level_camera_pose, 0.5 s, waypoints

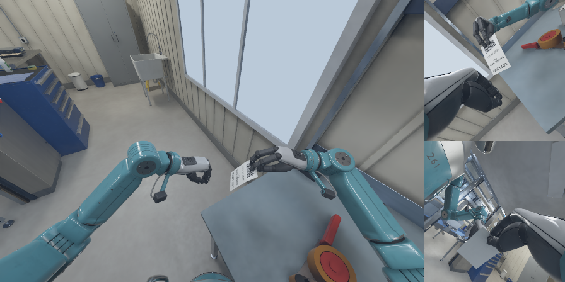R 129 344 261, -82 57 6, -57 -82 4, 0, tips 16 44 123, 21 53 125, 4 53 124. L -28 428 273, 19 98 9, -88 21 -43, 0, tips 14 -41 124, 21 -51 125, 4 -49 125. Base. Head 0 42. Camera 620, 0 67 74, 100 0 0
R532586315418557506443418504000t500500500i500500500m500500500 L493607318519598509412521457000t500500500i500500500m500500500 B500500500 E500500

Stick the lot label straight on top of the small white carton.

R532586315418558506443418504000t505532481i498474485m502484491 Lt500499499i500502500 B494496478
